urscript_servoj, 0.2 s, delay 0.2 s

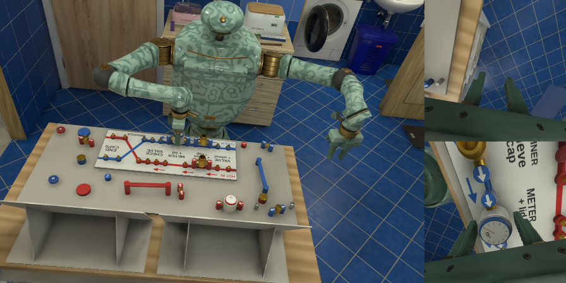R joints 106 39 -99 129 -122 100 -31, 379 -127 62, 0 0 -100, 100 2 0, 62. L joints 121 67 -101 82 139 -123 64, 512 478 173, -1 1 -100, -12 99 1, 34. Torso joints 253. Base. Camera 1433 -49 1045, -73 5 -68, -4 99 11
servoj([1.8419, 0.6731, -1.7240, 2.2588, -2.1328, 1.7415, -0.5404]) # right
rq_move(110) # right
servoj([2.1131, 1.1776, -1.7544, 1.4347, 2.4210, -2.1487, 1.1198]) # left
rq_move(175) # left
set_torso([0.253])
set_base([0.000, 0.000, 0.0000])

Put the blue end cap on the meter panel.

servoj([1.9386, 0.7106, -1.6781, 2.2392, -2.0303, 1.7986, -0.6710]) # right
servoj([2.1133, 1.1774, -1.7546, 1.4355, 2.4212, -2.1488, 1.1208]) # left
set_base([0.000, 0.000, -0.0006])
